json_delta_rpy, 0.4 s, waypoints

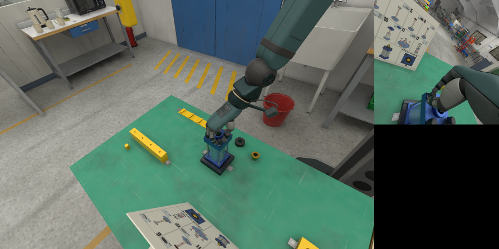R 385 556 183, 0 0 -100, 52 85 0, 5, tips 16 32 124, 16 60 126, 7 44 71. Base. Camera 184 859 645, 52 -46 -72, -73 -67 -11

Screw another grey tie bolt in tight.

{"arm": {"position": {"x": 0.1, "y": -0.2, "z": 0.1}, "grip": 0.02, "thumb": {"thumb_x": -13.6, "thumb_y": 3.1, "thumb_z": 0.1}, "index": {"index_x": 12.4, "index_y": -3.1, "index_z": 0.1}, "middle": {"middle_x": 0.0, "middle_y": -0.1, "middle_z": -0.9}}, "base": {"forward": -0.1, "left": 0.0, "turn_left": 0.0}}
